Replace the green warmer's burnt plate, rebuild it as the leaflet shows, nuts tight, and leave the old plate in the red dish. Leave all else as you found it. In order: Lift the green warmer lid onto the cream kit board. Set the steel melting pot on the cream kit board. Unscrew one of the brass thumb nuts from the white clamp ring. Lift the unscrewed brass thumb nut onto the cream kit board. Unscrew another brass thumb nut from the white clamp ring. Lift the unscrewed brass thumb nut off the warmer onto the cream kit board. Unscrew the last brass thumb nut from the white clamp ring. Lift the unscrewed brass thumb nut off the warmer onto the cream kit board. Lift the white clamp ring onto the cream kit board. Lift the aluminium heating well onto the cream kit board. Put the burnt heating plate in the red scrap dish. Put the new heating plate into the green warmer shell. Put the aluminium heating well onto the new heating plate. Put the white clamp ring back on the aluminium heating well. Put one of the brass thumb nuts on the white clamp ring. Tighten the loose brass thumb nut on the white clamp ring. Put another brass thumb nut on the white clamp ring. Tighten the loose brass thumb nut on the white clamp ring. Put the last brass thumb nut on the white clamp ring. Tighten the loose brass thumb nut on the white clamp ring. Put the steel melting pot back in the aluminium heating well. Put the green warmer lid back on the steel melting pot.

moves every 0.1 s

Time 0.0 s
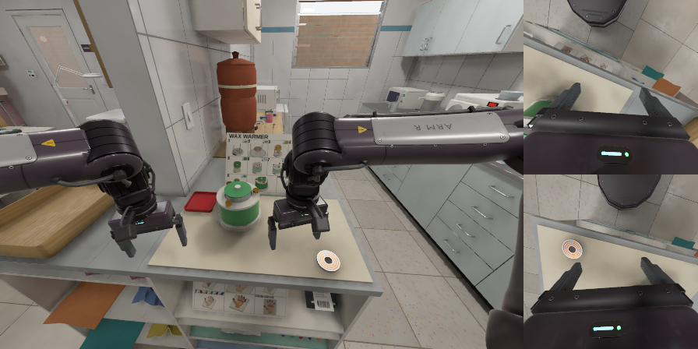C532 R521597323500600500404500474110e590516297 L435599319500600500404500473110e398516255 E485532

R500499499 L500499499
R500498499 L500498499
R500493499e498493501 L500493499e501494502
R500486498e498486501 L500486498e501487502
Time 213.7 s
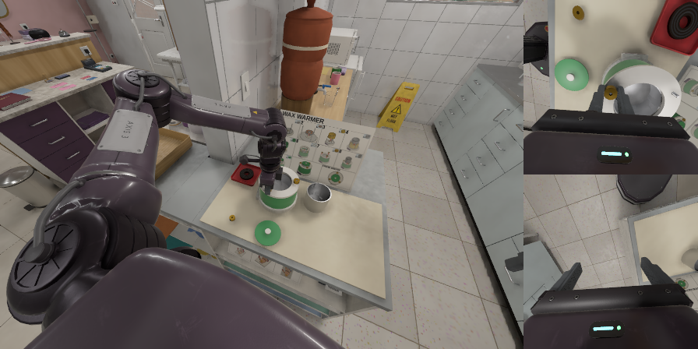C548 R629590266500600500416500555110e615514193 L506639354500600500531500595022e440540336 E534548

L500499499500559500500
L499499499500558500500e507491500
L499499498500558500500
L499499498500558500500
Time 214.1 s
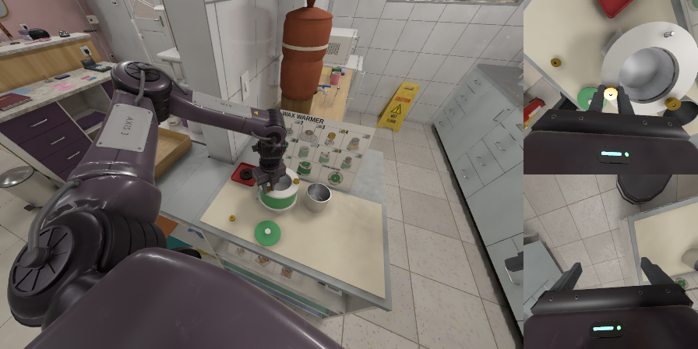C548 R629591266500600500416500555110e615514193 L506639354500600500593500536022e441537336 E534548

L499499498500559500500e503498500
L499499498500559500500
L499499498499558500500e503503501
L499499498499558500500
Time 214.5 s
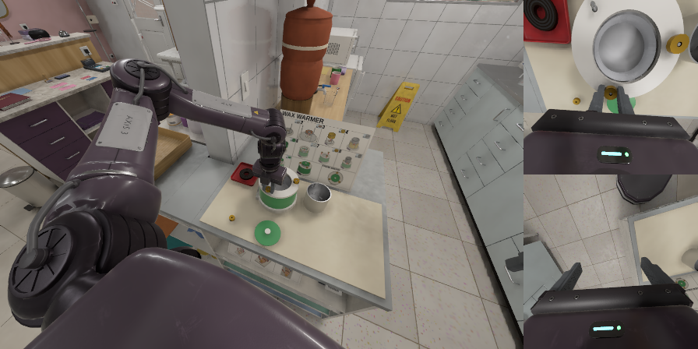C548 R629590266500600500416500555110e615514193 L506639354500600500586500449022e442536336 E534548

L499499498500558500500e502503501
L498499498500558500500
L498499498500558500500e502500500
L498499499500558500500
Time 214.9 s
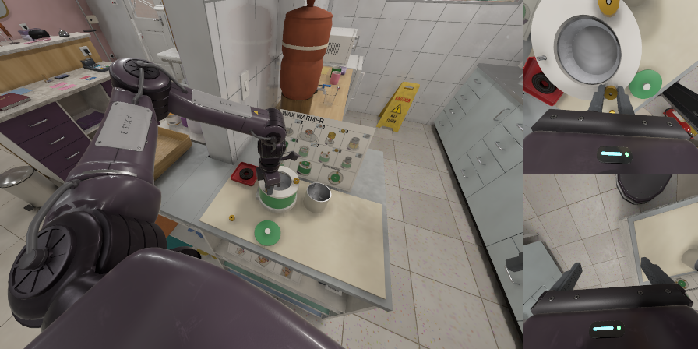C548 R629590266500600500416500555110e614514193 L506638353500600500514500401022e441536335 E534548

L498499499500558500500e503501501
L498499499500559500500e501502501
L498499499500558500500
L498499499500554500510
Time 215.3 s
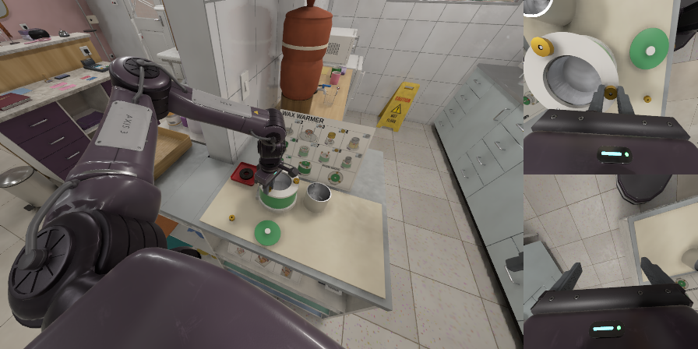C548 R629590266500600500416500555110e614514193 L506639353500600500432500427022e442535336 E534548

L498499499500532500509
L498499500500507500500
L498499500500485500500
L499499499500468500500
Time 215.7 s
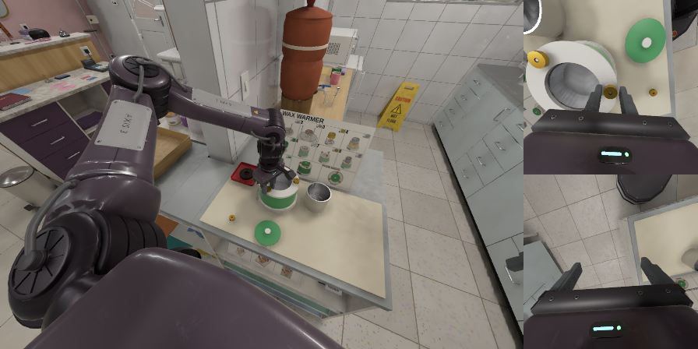C548 R629590266500600500416500555110e615514193 L506639354500600500431500427031e442535336 E534548

L500500499500455500500
L500500499500446500500
L499500500500443500500
L499499500500442500500e499506501
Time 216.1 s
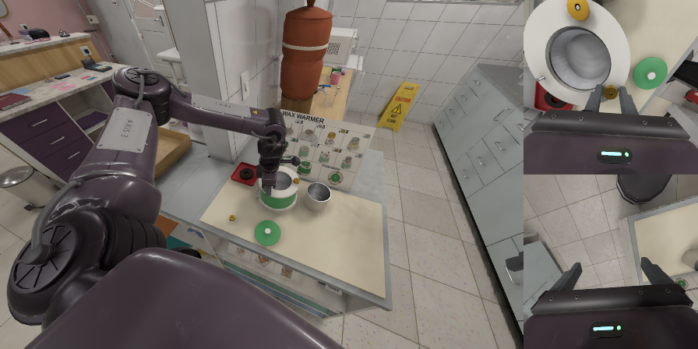C548 R629590266500600500416500555110e615514193 L506639354500600500506500400031e440539336 E534548

L499499499500442500500
L498499499500441500500
L499500499500441500500
L499500499500442500500
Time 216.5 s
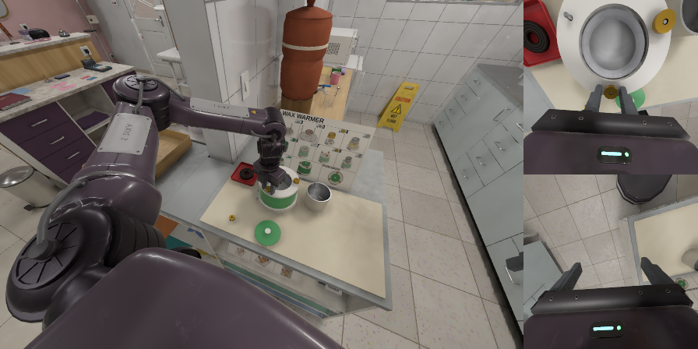C548 R629590266500600500416500555110e615514193 L506639354500600500575500434031e439543336 E534548

L499499499500442500500e503506501
L499499499500442500500e506498501
L500500499500442500500
L499500499500442500500e503502500
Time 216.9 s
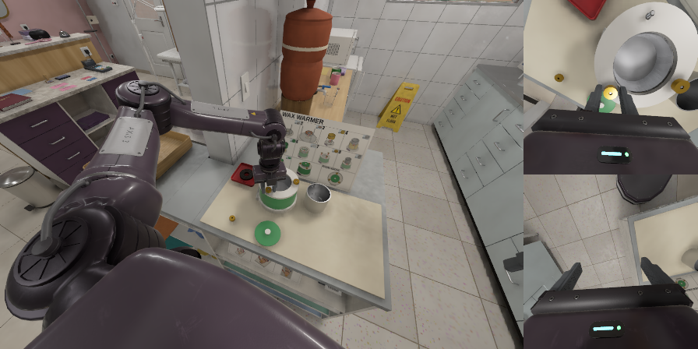C548 R629591266500600500416500555110e615514193 L506640354500600500596500528031e439545336 E534548

L498499499500442501500e503496500
L499499498500442500500
L500499499500442500500e503502501
L498500499500441500500e506499501
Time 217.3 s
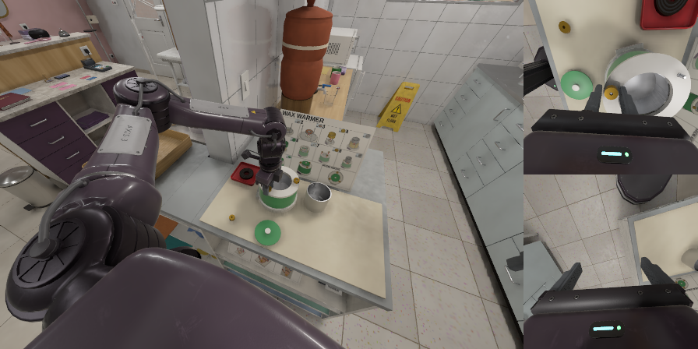C548 R629590266500600500416500555110e615514193 L506638354500600500538500593031e439544336 E534548

L499499500500442500500
L500500499500442500500e503502501
L499500499500442500500e505498501
L499499499500442500500
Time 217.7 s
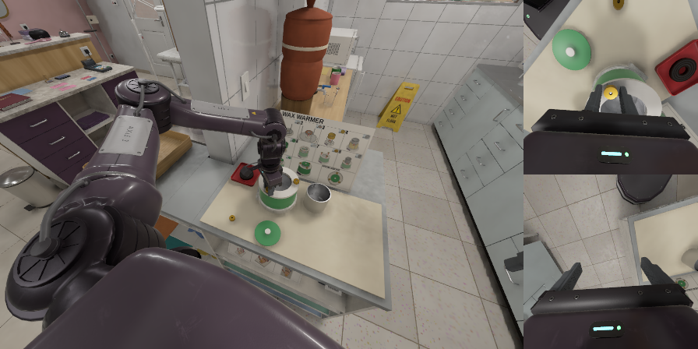C548 R629591266500600500416500555110e615515193 L506640354500600500452500587031e439545336 E534548

L499500499500442500500e503505501
L499500499500446500481
L499499499500467500500
L499499500500490500500
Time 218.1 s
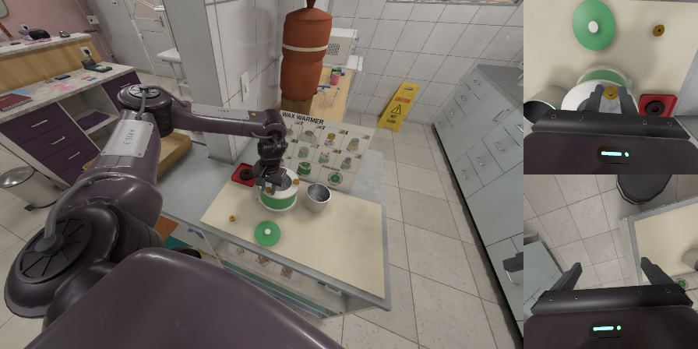C548 R629592266500600500416500555110e615515193 L506640354500600500409500542031e438547336 E534548

hold
L499499499
hold
hold
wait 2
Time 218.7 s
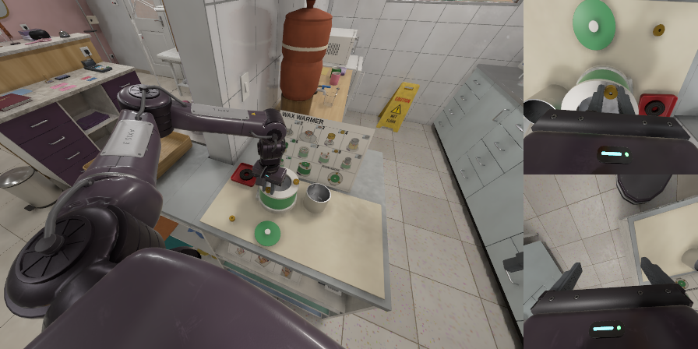C548 R629591266500600500416500555110e615515193 L506640354500600500410500543024e438547336 E534548

L499499499500511500500e505492501
L499499499500524500500
L499499499500537500500e504490500
L499499499500547500500
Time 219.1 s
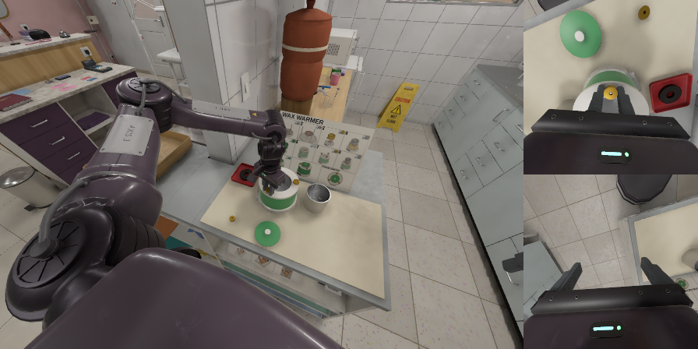C548 R629591266500600500416500555110e615514193 L506640354500600500436500577024e439544337 E534548

L499499499500551500500
L499499499500552500500e504491500
L499499499500552500500
L499499499500552500500
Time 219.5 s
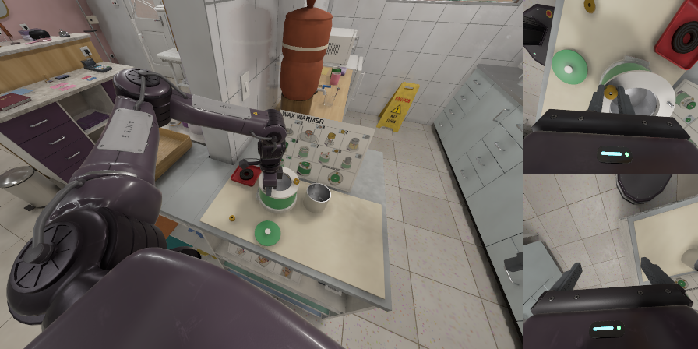C548 R629591266500600500416500555110e615515193 L506640354500600500511500599024e440540336 E534548

L499499499500553500500
L499499499500552500500
L499499499500552500500
L499499499500552500500
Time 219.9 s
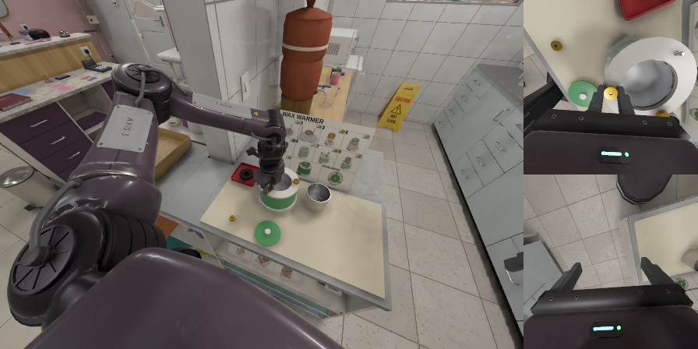C548 R629591266500600500416500555110e615515193 L506640354500600500579500561024e441538336 E534548

L499499499500552500500
L499499499500552500500
L499499499500552500500e503501501
L499499499500552500500
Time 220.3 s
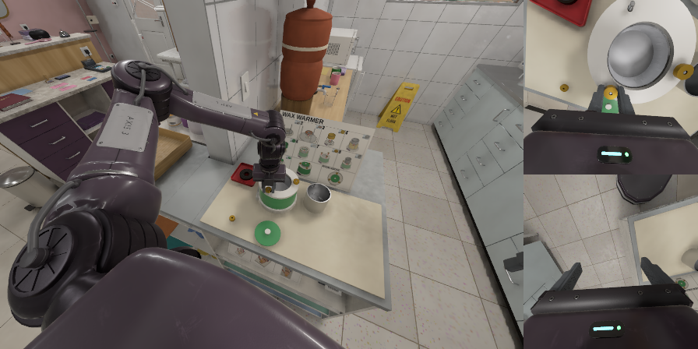C548 R629591266500600500416500555110e615515193 L506640354500600500599500486024e442537336 E534548

L499499499500552500500e502503501
L499499499500552500500
L499499499500552500500
L499499499500552500500e503502501
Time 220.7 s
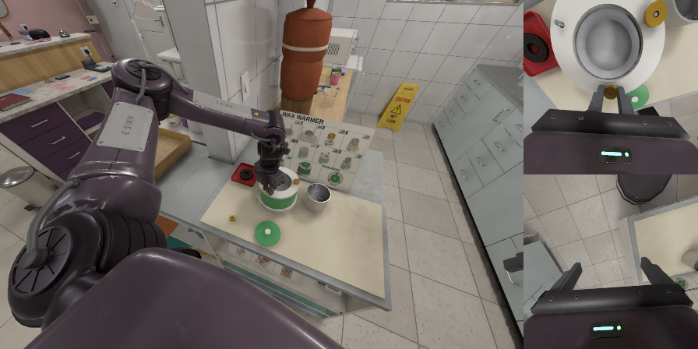C548 R629591266500600500416500555110e615515193 L506640354500600500559500419024e442536336 E534548

L499499499500553500500
L499499499500553500500e503501501
L499499499500553500500
L499499499500489500500e502499500
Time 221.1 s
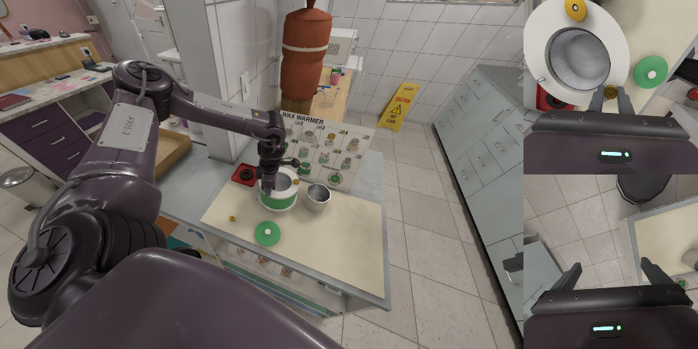C548 R629592266500600500416500555110e615515193 L506640354500600500495500400023e442537336 E534548

hold
hold
hold
hold
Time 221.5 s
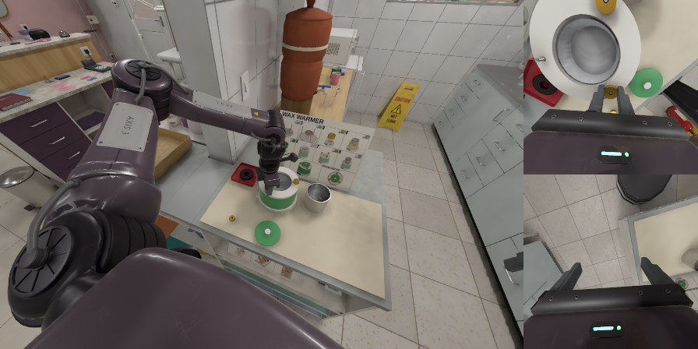C548 R629591266500600500416500555110e615515193 L506640354500600500522500403023e442536336 E534548

L500499499500522500504e501501501
L500499499500545500500
L499499499500552500500e504501501
L499499499500550500514e500505501
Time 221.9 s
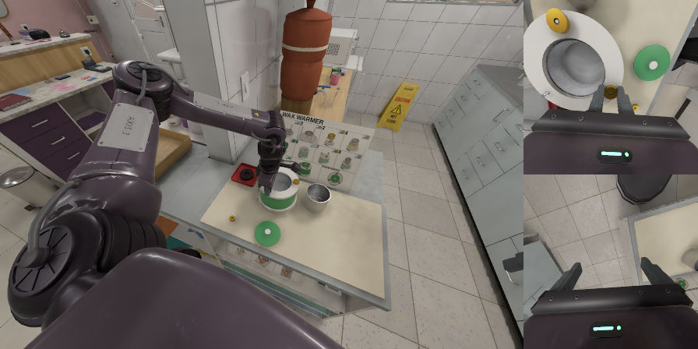C548 R629592266500600500416500555110e615515193 L506640354500600500461500408029e442537336 E534548

L499499499500532500500
L498500499500511500500
hold
hold
hold
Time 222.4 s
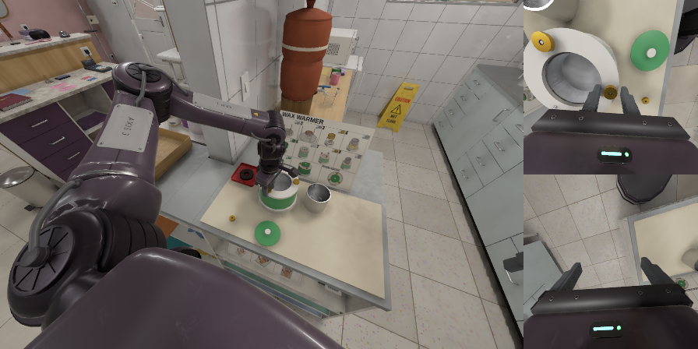C548 R629591266500600500416500555110e615515193 L506640354500600500445500417036e442538336 E534548

L499490499
L498481499500498500500
L493481497500489500500
L486487494500477500500
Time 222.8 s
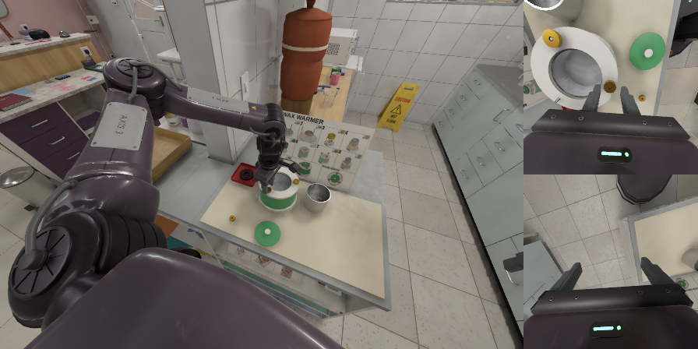C548 R629591266500600500416500555110e615515193 L505634353500600500451500413036e439536335 E534548

L479496491500464500500
L474505490500455500500
L471511489500452500500
L472512489500452499500e476511492
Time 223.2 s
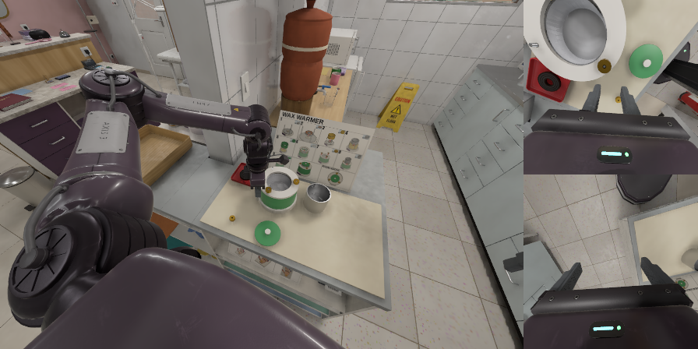C548 R629591266500600500416500555110e615515193 L495635349500600500512500401036e427540332 E534548

L472514488500451500500e476509491
L473516488500451500500
L473518488500451500500
L473520489500451500500
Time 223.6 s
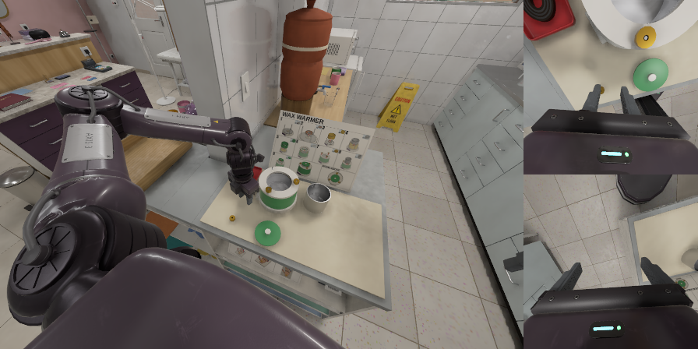C548 R629591266500600500416500555110e615515193 L483642344500600500577500436036e416545327 E534548

L472524489500452500500
L473527489500453500500
L478528491500460500500
L483528493500470500500
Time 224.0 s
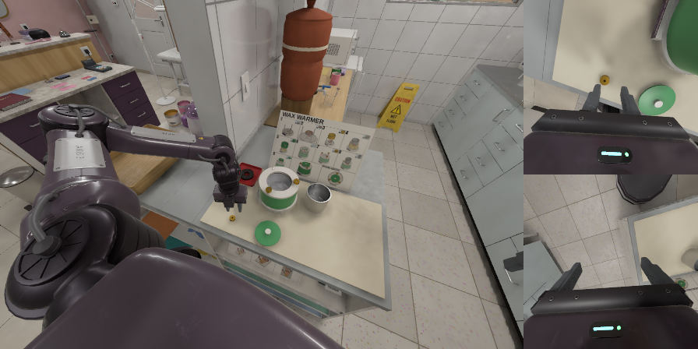C548 R630591266500600500416500555110e615515194 L472654340500600500600500500036e408551322 E534548

L490522495500482500500
L496514497500493500500
L499507499500498500500
hold
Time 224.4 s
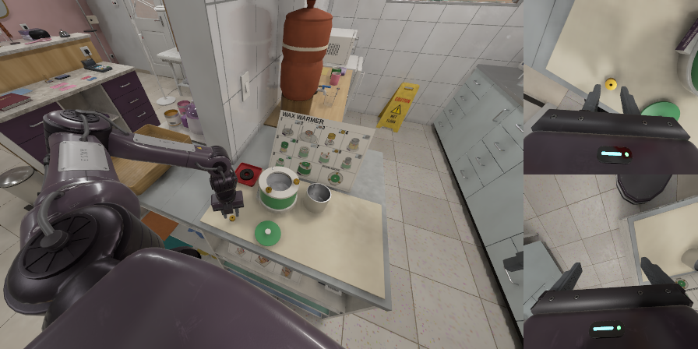C548 R630591266500600500416500555110e615515194 L469662339500600500598500518036e408553322 E534548

hold
hold
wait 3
L501499499
hold
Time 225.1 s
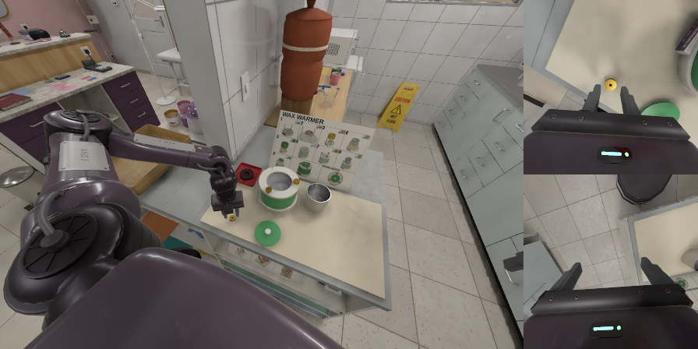C548 R630591266500600500416500555110e615515194 L469662339500600500598500518036e408553322 E534548

hold
hold
L499506499
L499512500
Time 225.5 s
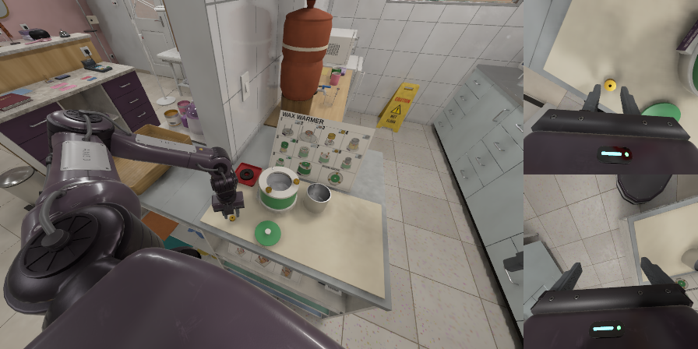C548 R630591266500600500416500555110e615515194 L469664339500600500598500517036e409553322 E534548

L499513500
L499511499501501500500
L499509499
L499507499500500500500
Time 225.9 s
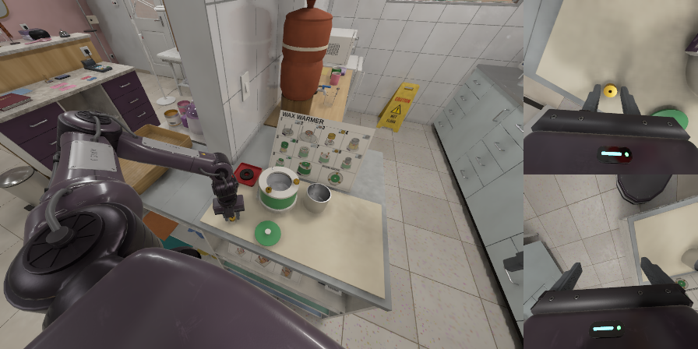C548 R630591266500600500416500555110e615515194 L469669339500600500599500517036e411555323 E534548

hold
L500500499
L500499499500500500476
hold
hold
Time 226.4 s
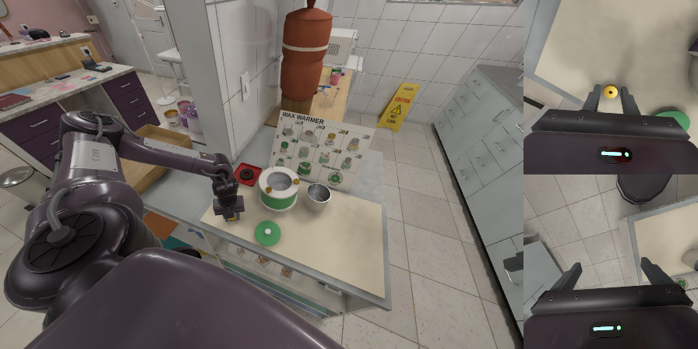C548 R630591266500600500416500555110e615515194 L469669339500600500599500517031e411555324 E534548

hold
hold
hold
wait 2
L500491499
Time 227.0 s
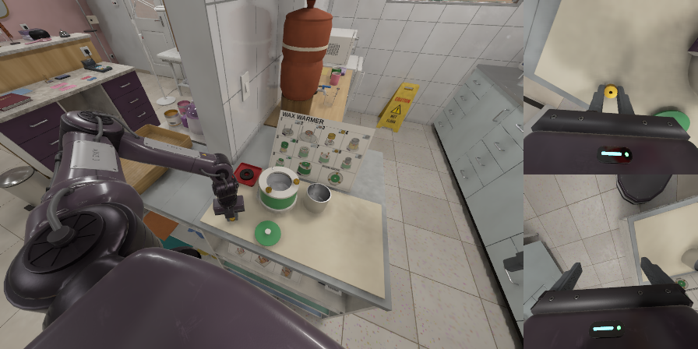C548 R630591266500600500416500555110e615515194 L469669339500600500599500517022e411555324 E534548

L500481500500499500500
L502468502500494500500
L506458505500488500500
L511454511500478500500
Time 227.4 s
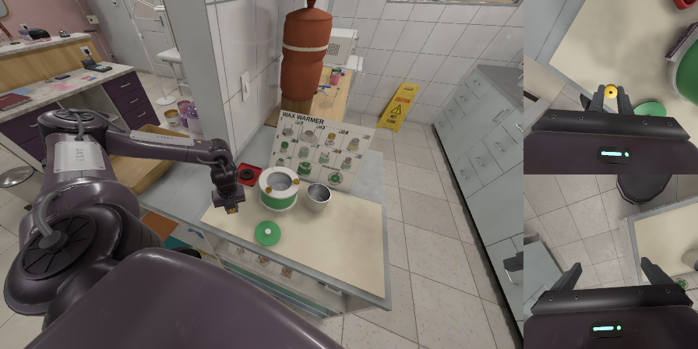C548 R630591266500600500416500555110e615515194 L471656341500600500597500526022e408553321 E534548

L517454517500467500500
L522460521500460500500e518487513
L524468523499456500500
L524473524499455500500e527487517
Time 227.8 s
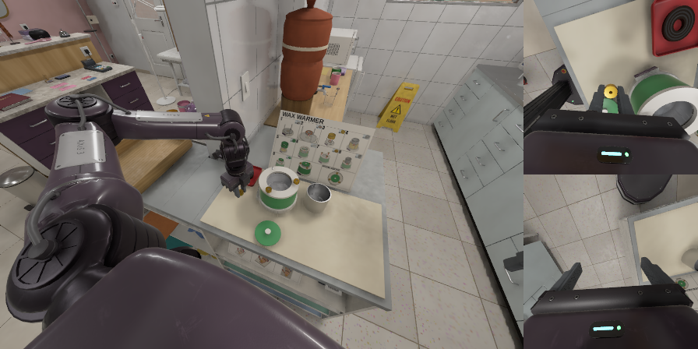C548 R630591266500600500416500555110e615515194 L481637351501600500559500581022e413548325 E534548

L524478522500455500500e529482516
L523482523501454500500e532482515
L523484523500454500500e532483513
L523487523500454500500e533488512
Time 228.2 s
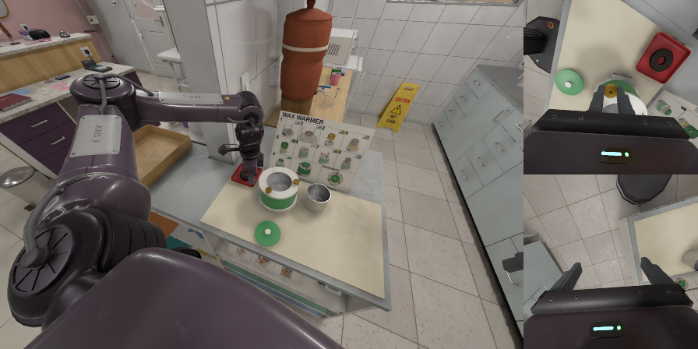C548 R629592266500600500416500555110e615515193 L491630362500600500493500600022e425541331 E534548

L523489524500455500500e533488510
L523492524500455499500e534491509
L523494524501454500500e533496508
L523497523501454500500e536502508
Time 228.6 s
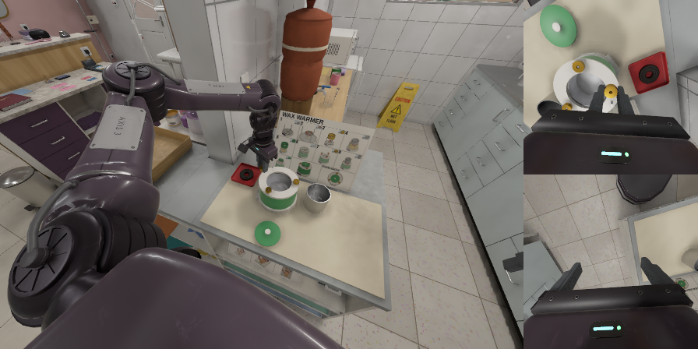C548 R629592266500600500416500555110e615515193 L502627373500600500430500571022e439537335 E534548

L523499523500455500500e538501506
L521503522500458499500e537505505
L518507519501464499500e533510504
L511510511501476500500
